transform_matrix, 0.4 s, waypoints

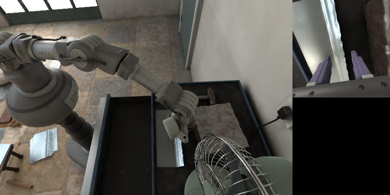R 675 -217 989, 0 0 -100, 100 0 0, 47. Camera 594 -489 1647, -7 57 -82, 100 1 -8
matrix: 0.001 1.000 -0.003 0.675 1.000 -0.001 0.003 -0.217 0.003 -0.003 -1.000 0.989; gripper: 0.047

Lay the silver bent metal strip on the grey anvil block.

matrix: 0.001 1.000 -0.003 0.674 1.000 -0.001 0.003 -0.217 0.003 -0.003 -1.000 0.968
